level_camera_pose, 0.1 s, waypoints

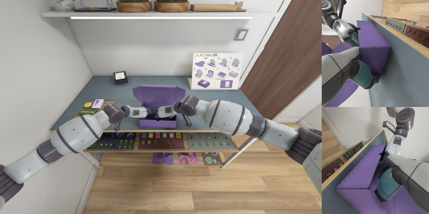R 18 601 528, -7 82 57, -100 -5 -5, 59, tips 25 17 154, 33 97 155, 6 97 155. L -132 601 566, 0 61 79, -100 0 0, 4, tips 21 -49 151, 30 -73 153, 7 -74 153. Base. Head 0 45. Camera 1448, 0 71 71, 100 0 0
R505650382493582557400495495059t500500500i500500500m500500500 L467650392500561579400500500004t500500500i500500500m500500500 B500500500 E500500

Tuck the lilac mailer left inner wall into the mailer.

R504653390494582557400496494057t498501500i500497500m500501500 L467650400500559581400501500001t503478491i500514495m500509496 E495500
